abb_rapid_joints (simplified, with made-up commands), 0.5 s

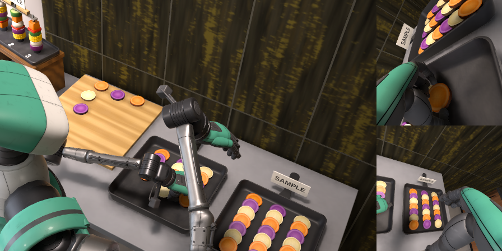R joints 102 52 -61 117 -103 103 -120, 436 -156 396, 0 0 -100, 100 0 0, 96, tips 15 -12 123, 21 106 124, 4 106 125, -13 107 122, -28 104 102. L joints 31 15 -49 98 7 -67 16, 512 -11 13, 21 14 -97, -83 55 -10, 30, tips 15 -16 111, 16 -77 110, 6 -45 62, -10 -43 56, -22 -41 51. Torso joints 319. Base. Camera -120 -788 1278, 44 58 -68, 85 -52 10
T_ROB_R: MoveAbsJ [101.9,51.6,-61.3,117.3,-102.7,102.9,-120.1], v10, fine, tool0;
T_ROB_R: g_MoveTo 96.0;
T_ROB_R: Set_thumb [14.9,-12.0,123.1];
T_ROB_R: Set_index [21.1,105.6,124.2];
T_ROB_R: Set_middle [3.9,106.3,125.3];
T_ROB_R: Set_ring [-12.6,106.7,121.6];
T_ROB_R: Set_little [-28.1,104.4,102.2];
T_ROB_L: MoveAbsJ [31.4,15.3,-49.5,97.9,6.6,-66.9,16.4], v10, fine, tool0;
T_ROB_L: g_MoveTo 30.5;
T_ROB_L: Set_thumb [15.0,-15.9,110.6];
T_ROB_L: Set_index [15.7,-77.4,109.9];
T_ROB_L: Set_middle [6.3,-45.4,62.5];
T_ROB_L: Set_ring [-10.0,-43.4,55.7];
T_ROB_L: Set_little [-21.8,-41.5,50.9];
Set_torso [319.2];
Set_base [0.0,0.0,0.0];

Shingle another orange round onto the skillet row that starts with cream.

T_ROB_L: MoveAbsJ [31.3,15.4,-49.5,98.3,6.8,-66.9,16.1], v10, fine, tool0;
T_ROB_L: g_MoveTo 34.8;
T_ROB_L: Set_thumb [13.6,-13.0,116.0];
T_ROB_L: Set_index [15.5,-80.7,116.2];
T_ROB_L: Set_middle [6.3,-45.4,62.4];
T_ROB_L: Set_ring [-10.1,-43.7,55.4];
T_ROB_L: Set_little [-21.1,-40.6,51.5];
